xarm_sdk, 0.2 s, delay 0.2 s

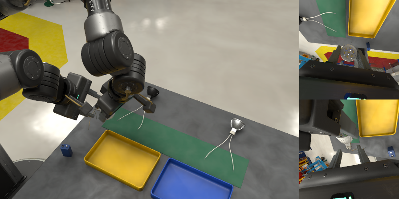R 449 193 156, 14 54 -83, 5 -84 -54, 46. L 502 199 152, -41 7 -91, -15 -99 0, 49. Camera 837 -205 751, -31 61 -73, 89 46 1
right.set_servo_cartesian([449.1, 193.2, 155.8, -146.9, -8.1, -1.7])
right.set_gripper_position(356)
left.set_servo_cartesian([501.7, 198.6, 151.6, -179.7, 24.3, -8.7])
left.set_gripper_position(376)

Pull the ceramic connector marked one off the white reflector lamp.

right.set_servo_cartesian([450.8, 201.2, 143.5, -146.9, -8.1, -1.5])
left.set_servo_cartesian([501.5, 198.3, 151.9, -179.7, 24.3, -8.7])
left.set_gripper_position(324)
